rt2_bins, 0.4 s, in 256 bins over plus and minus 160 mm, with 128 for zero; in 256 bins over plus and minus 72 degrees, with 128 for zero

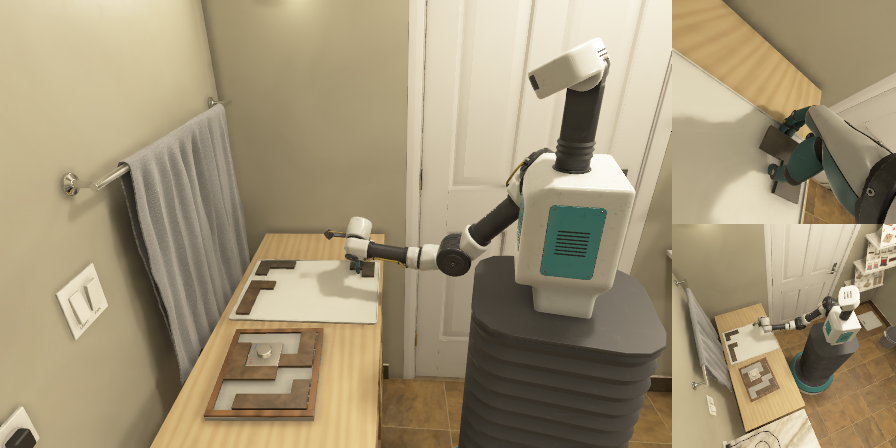R 551 -364 19, 0 0 -100, 21 -98 0, 54, tips 15 12 124, 23 82 125, 6 81 125, -10 40 66, -21 39 59. Base. Camera 157 915 861, 31 -84 -45, -95 -32 -6

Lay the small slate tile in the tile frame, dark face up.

0 128 128 127 128 128 128 187 128 139 128 128 123 128 128 128 128 128 128 128 128 128 128 128 128 128
